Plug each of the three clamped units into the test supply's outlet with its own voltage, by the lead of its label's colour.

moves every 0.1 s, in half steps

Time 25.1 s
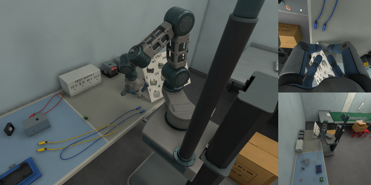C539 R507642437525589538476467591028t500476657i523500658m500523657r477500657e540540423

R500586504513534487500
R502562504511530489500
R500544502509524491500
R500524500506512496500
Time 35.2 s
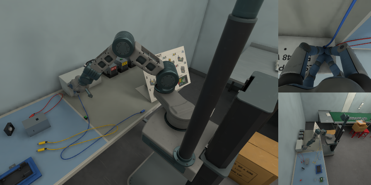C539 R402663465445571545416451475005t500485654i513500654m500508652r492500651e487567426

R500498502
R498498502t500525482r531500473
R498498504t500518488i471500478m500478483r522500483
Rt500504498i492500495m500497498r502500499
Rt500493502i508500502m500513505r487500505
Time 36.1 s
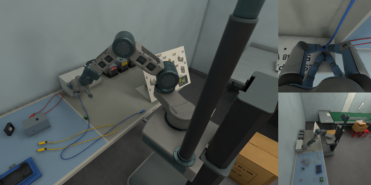C539 R402663464445571545416451475022t500476658i524500657m500516654r485500654e487567426

R504480500498500500500t500501499i499500500m500512505r485500506
R508460495494500496500t500502499m500511505r485500506
R512446493491500491500m500510503r486500504
R512444493489500489500t500501500i499500500r488500504
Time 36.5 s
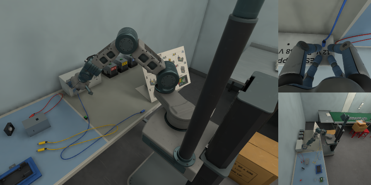C539 R404656463447574542415453476033t500476658i524500658m500528659r475500658e491562427

R508454493489500489500m500500499
R504472498491500493500m500495498r496500501
Rm500494498r500500499
R502498500r505500499
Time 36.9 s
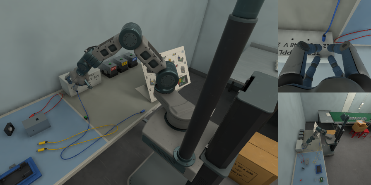C539 R405650462451579538413456479032t500476658i524500658m500527658r467500660e495558428

Rr508500498
Rr507500498
hold
R502500498
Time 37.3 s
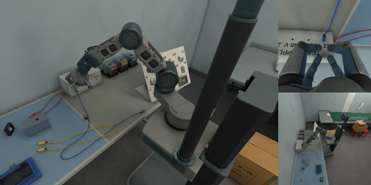C539 R406650462451579538413456479029t500476658i524500658m500524658r475500658e495558428

R509500491500510500500
R523502482500520500500r501500500e502504480
R540504475500530498500e504498470
R558504475500536498500
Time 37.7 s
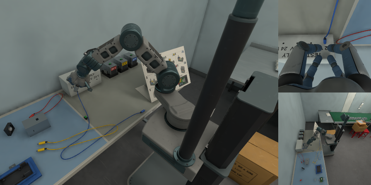C539 R411650459457579544410456490029t500476658i524500658m500524657r476500658e495557424

R574504470500538500500
R588506469500540500500
R596506470500542498500
R596508472500542498500
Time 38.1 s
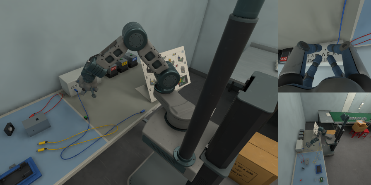C539 R428651453470579553411456516029t500476658i524500658m500524657r476500658e499554417

R596508472500540498500
R598508472500540498500
R598508472498540498500
R596508472498540498500
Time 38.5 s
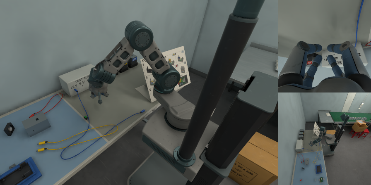C539 R448653447486579559419457540029t500476658i524500658m500524657r476500658e503551412

R596508472500542498500
R596508472500542498500
R596508472498540498500
R598508474498540498500e532496500
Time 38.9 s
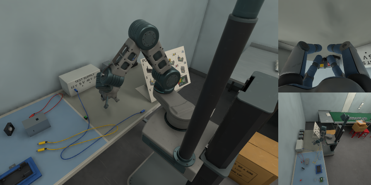C539 R469655442504580560434457561029t500476658i524500658m500524657r476500658e508549409

R598508474498542498500
R596508472498542498500
R596508472498542498500
R598508474498540498500
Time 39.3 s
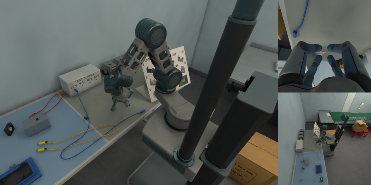C539 R487656437518580557452457576029t500476658i524500658m500524657r476500658e515548410

R596510476498540498500
R594514477498540498500
R581518482498542498500
R565522489498540498500
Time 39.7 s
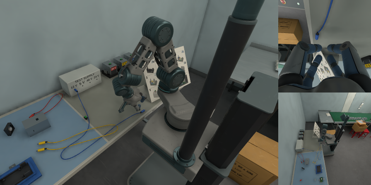C539 R508659431535580548478457588029t500476658i524500658m500524657r476500658e521547412

R542526499498534500500
R524524502498528500500
R510516503e496512506
R502506502498506500500
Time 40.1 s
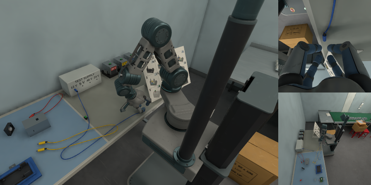C539 R515664431544581540495458590029t500476658i524500658m500524657r476500658e520549414

hold
hold
hold
R500510500
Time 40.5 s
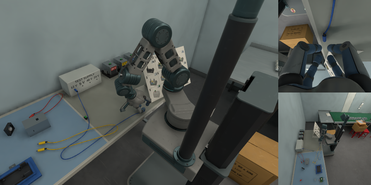C539 R515664431544581539496458591029t500476658i524500658m500524657r476500658e521549415

R500522500500498500500
R500530500
R500532500500498500500
R500530500
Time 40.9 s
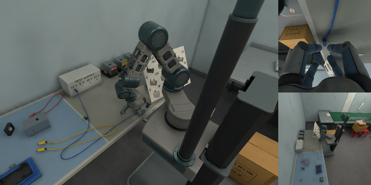C539 R515669431544581540495458591029t500476658i524500658m500524657r476500658e517552413

R500528500
R500522500
R500514500
hold
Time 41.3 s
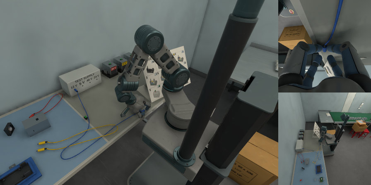C539 R515674431544581540495458591028t500478657i522500657m500524657r476500658e513555411

hold
Rt500499500i501500500r502500499
Rt500507497i489500495m500487495r513500494
Rt500514493i478500488m500476488r524500487
Rt500520489i469500481m500469481r531500481
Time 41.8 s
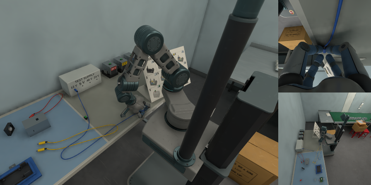C539 R515674431543581540495458591012t500482655i516500655m500513653r488500652e513555411

R500500500t500513493i480500488m500485490r515500491
Rt500508496i487500493m500493496r507500497
Rt500509496i486500493m500492496
Rt500510495i485500491m500490494r509500495
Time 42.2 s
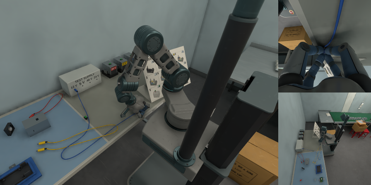C539 R515674431543581540495458591009t500483655i514500654m500511652r491500652e513555411

hold
hold
hold
hold
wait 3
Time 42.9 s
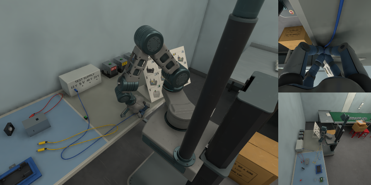C539 R515674431543581540495458591009t500483655i514500654m500510652r491500652e513555411

R500486500
R500472502500498500500
R496458504500492500500
R491448511500488500500
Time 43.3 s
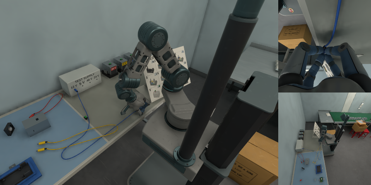C539 R514668432542581541492458591009t500483655i514500654m500510652r491500652e517552413

R478442528500482500500t500513494i482500489m500487492r512500492
R465446545500476498500t500516491i477500485m500483488r517500488
R452458558500474498500t500518490i473500482m500478485r521500485
R448472560502474500500t500519488i469500478m500475481r524500482
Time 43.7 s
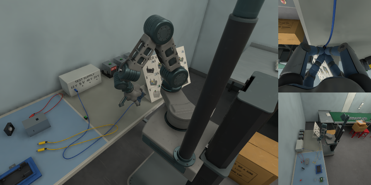C539 R508658440536581546479459589006t500485654i514500654m500510652r492500651e522546417

R454482558502472500500t500522485i466500473m500472477r527500478
R462488549502472500500t500525483i463500468m500468473r530500474
R471492536502476500500
R480496524502482500500
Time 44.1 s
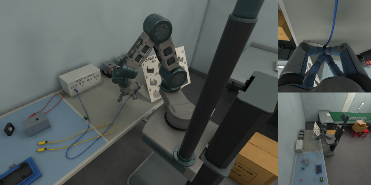C539 R499655451526581552462459583005t500485654i513500654m500509651r493500650e521546419

R489498513t500523485i465500471m500471476r528500477
Rt500518489i471500479m500477483r521500484
R498500500500498502500t500513492i478500485m500484489r515500490
Rt500508496i485500491m500490494r508500495
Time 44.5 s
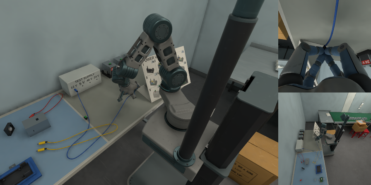C539 R498655452524581553459459581006t500485654i513500654m500510652r492500651e521546419

Rm500490494
hold
hold
hold
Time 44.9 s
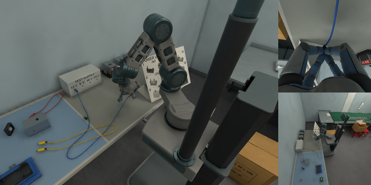C539 R498655452524581553459458581007t500484654i513500654m500510652r491500651e522545419

B507500500
B521500500
B536500500
B546500500
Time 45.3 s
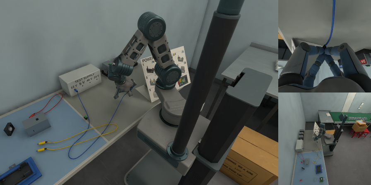C539 R490655459524581554459458581007t500484654i513500654m500510652r491500651e516545424

B549500500
B544500500
B532500500
B516500500
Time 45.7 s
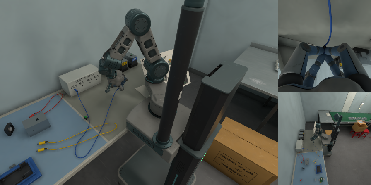C539 R477655471524581553459459581007t500484654i513500654m500510652r491500651e502545437

hold
hold
hold
hold
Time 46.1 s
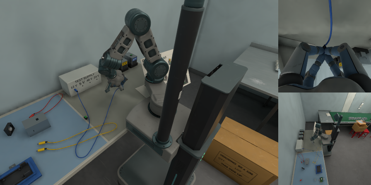C539 R477655471524581553459458581007t500484654i513500654m500510652r491500651e501545438

hold
hold
hold
hold
R501488508500492500500
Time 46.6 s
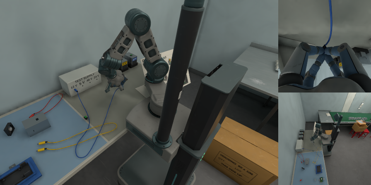C539 R477655471524581554459458581007t500484654i513500654m500510652r491500651e501545438

R502478520500482500500
R503478544500474500500e546492519
R503484568500470500500e552498526
R505492592500468500500t500511495i482500489m500487492r512500493e549496534
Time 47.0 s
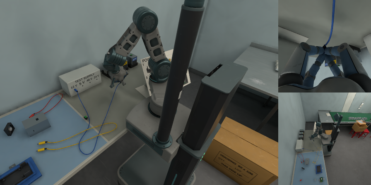C539 R478651479515581557446459574007t500484654i513500654m500510652r491500651e510544441

R504496606500466502500t500514492i478500485m500483488r516500489e547500538
R507498612500464500500t500517490i474500481m500478484r520500485e549502540
R515498615502466502500t500520487i470500476m500475480r524500481
R521498613502466502500t500523485i466500473m500471477r527500478
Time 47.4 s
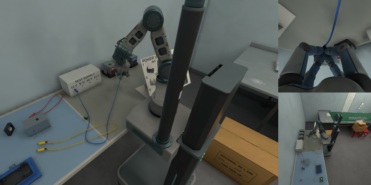C539 R480651505499581559428459556006t500485654i513500654m500510651r493500650e519544450

R527500610500466502500t500525482i463500468m500468473r530500474
R540498607500464502500
R550500604500464502500
R558500600500466502500
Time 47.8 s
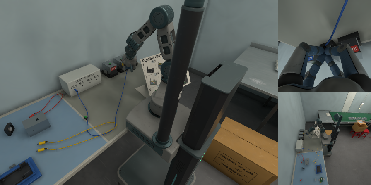C539 R488651527485581557417459537006t500485654i513500654m500510651r493500650e531544459

R560500598500466502500
R562498598500466502500
R562498600500466502500
R560498602500464502500
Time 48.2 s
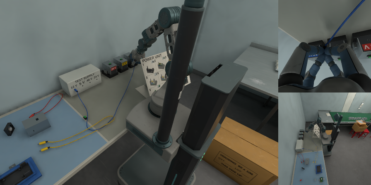C539 R499651545474581552411459519006t500485654i513500654m500510651r493500650e543546468

R556498600500464502500
R543498589500466502500
R526500576500466502500
R506500556500470500500t500523484i465500471m500471476r527500477
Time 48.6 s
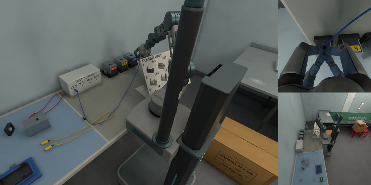C539 R508651565460581543409458494006t500485654i513500654m500510651r493500650e552553481

R493500537500478500500t500521487i469500476m500474480r523500482
R489498517502488502500t500516491i475500483m500481487r517500488
Rt500510495i483500489m500488493r510500494
Rt500509495i485500491m500490494r508500495
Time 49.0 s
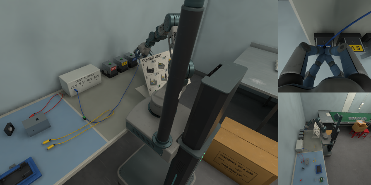C539 R506650568456581540410458486007t500484654i513500654m500510652r492500651e553557486

hold
hold
hold
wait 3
R498512500498496498500
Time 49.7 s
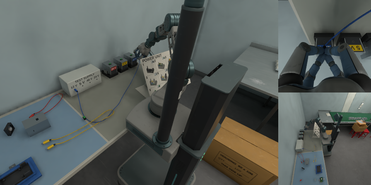C539 R506651568456581540410458486008t500484654i513500654m500511652r492500651e553557486

R498526502496492494500
R496542504493490492500
R496546504495488492500
R496544502496488494500
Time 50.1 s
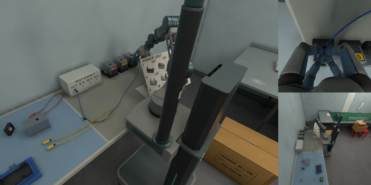C539 R505659568457584533410462481008t500484654i513500654m500511652r492500651e551561491

R496536504496490496500
R496526504
R494518504e500518506
R494508504e500512502
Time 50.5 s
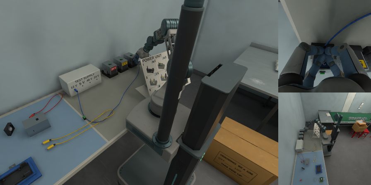C539 R504664569457585530410462478008t500484654i513500654m500511652r492500651e551566495

R496502504
R494500504
R492500505
R492498507
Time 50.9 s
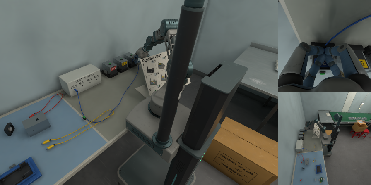C539 R503664570457585530410462479008t500484654i513500654m500511652r492500651e550567496

R492498507502500500500
R492496507506500506500t500511495i482500489m500487492r511500493
R494494504511500511500t500514492i478500485m500482488r516500489
R494492502513500515500t500517490i474500481m500478484r520500485
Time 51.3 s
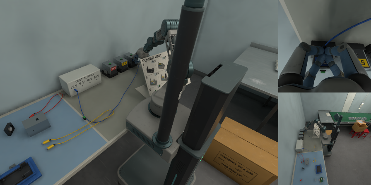C539 R503664571454582534411459477007t500484654i513500654m500510652r492500651e551567495

R494492502515500515500t500520487i470500476m500474480r524500481
R492494505515498515500t500523485i466500472m500471476r527500478
R490494505513498513500t500526482i463500468m500468472r530500474
R488494507509500509500r529500474
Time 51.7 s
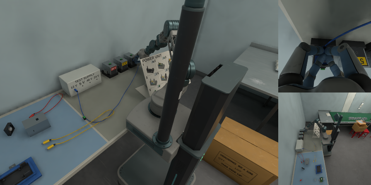C539 R503663571447575540415454474007t500484654i513500654m500510652r494500650e554568494

R485492509
R483492511
R481492514
R483494511
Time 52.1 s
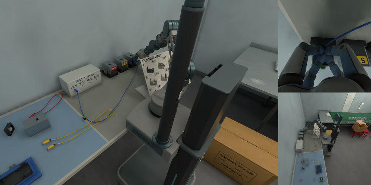C539 R502663571447574541415454474007t500484654i513500654m500510652r494500650e554568495

R483492511
hold
hold
hold
R490496507
